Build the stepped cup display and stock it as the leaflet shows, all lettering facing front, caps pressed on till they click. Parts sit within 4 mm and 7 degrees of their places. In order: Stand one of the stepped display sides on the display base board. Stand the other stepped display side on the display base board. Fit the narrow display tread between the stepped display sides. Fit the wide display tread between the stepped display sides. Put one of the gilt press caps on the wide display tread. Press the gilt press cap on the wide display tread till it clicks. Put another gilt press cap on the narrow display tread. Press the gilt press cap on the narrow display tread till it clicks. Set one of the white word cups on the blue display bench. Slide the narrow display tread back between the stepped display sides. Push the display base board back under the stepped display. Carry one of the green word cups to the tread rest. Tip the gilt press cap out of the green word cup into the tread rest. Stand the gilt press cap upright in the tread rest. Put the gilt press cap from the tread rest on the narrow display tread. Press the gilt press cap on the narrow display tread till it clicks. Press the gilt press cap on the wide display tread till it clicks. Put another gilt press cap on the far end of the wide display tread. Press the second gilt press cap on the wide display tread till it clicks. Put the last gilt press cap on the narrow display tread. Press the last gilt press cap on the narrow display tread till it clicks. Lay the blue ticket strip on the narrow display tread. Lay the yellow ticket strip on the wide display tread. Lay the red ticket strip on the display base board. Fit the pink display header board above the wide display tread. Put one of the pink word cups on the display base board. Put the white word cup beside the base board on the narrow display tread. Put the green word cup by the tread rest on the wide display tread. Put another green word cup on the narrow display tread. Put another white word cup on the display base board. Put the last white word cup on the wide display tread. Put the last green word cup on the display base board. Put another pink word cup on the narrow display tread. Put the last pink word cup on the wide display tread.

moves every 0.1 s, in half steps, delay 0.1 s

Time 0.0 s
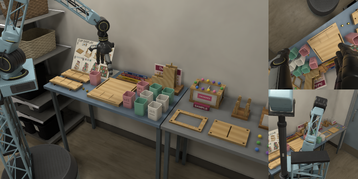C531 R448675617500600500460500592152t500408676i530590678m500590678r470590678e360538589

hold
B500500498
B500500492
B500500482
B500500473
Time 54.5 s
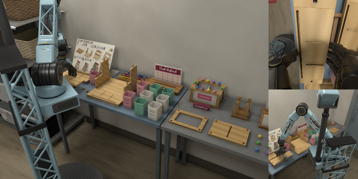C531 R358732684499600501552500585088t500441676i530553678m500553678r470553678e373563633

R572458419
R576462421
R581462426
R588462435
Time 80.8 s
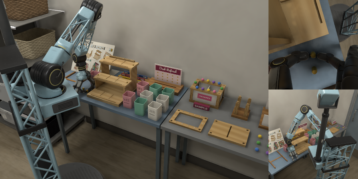C531 R399752663513596475421494438021t500476657i530620661m500521660r470624657e432588637

Rt500503500m500495500
Rt500503500m500495500
R502498500t500501500m500500501
R502488500t500500499i500504497m500498498r500498502
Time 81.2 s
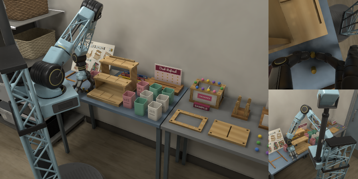C531 R399752663512596475422494438015t500478658i530620661m500517660r470625657e433588637

R500474500t500501499i500500499m500497498r500493506
R500450498t500502499i500497502m500495498r500493506e510468472
R500432498i500494505r500492506e511456462
R500430500i500492506r500492506e507452461
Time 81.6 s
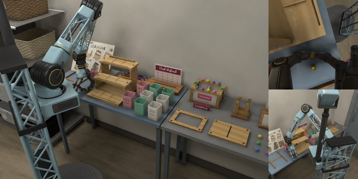C531 R399747663512596475422494438014t500478658i530619661m500516660r470620661e433584634

R500436500498504502500t500503499i500492506r500492506e503458463
R503430504498514500500i500495503r500492505e502456459
R509416507498526500500i500495503r500494504
R516402512500532500500
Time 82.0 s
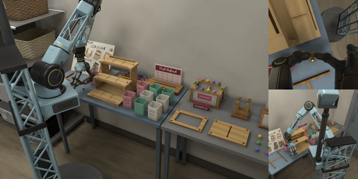C531 R399732663511596474419494442014t500479658i530611668m500516660r470610668e434574625

R525396519500536500500i500495503r500497502
R534396530498538500500
R546402540498538502500
R558412551498538502500
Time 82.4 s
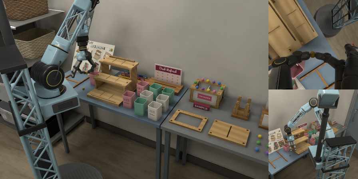C531 R404711667505596473407494463013t500479658i530606670m500516660r470606671e435562612

R567422557498538500500
R573436562498538500500
R578446568498538500500
R582452569498538500500
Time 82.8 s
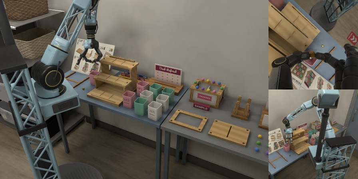C531 R416694678496596472401493490013t500479658i530606671m500516660r470606671e437559606

R580458568500538498500
R566476555500530498500
R546494538500522500500
R525516521
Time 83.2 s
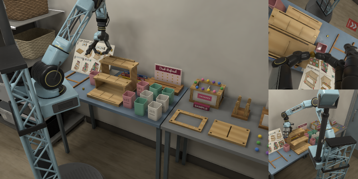C531 R431685692489596474401493515013t500479658i530605671m500516660r470606671e441564608

R509526507500504498500
R500526500
R498516500
R502508500
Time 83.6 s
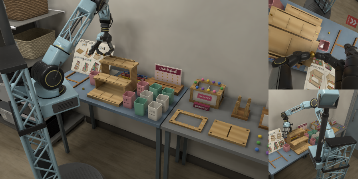C531 R434689694488596474402493521013t500479658i530605671m500516660r470606671e443567611

R502506500
hold
hold
hold
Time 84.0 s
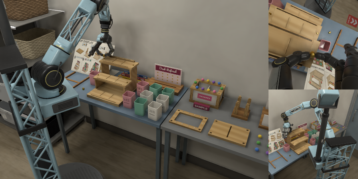C531 R434691694488596474402493520013t500479658i530605671m500516660r470606671e443568612

R498506498
R496514499
R498514500
R500510500
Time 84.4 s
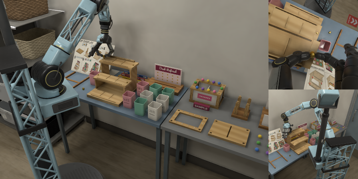C531 R434692694488596474402493520013t500479658i530605671m500516660r470606671e443568612

R500510500
R500512498
hold
R500504498
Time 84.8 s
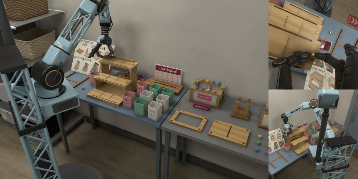C531 R434695694488596474402493520013t500479658i530605671m500516660r470606671e444570613

hold
hold
hold
R500494500t500501500m500498499
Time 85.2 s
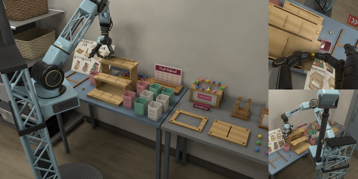C531 R434695694488596474402493520013t500479658i530605671m500516660r470606671e444570613

R500488500t500500499m500499500
Rt500499500m500501500
Rt500499500
Rt500499500m500501500
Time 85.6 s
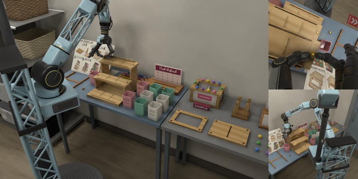C531 R434693694488596474402493520015t500478658i530605671m500517661r470606671e444569613

Rt500498500m500502500
Rt500498500
hold
Rt500501500i500509494m500502499r500509494
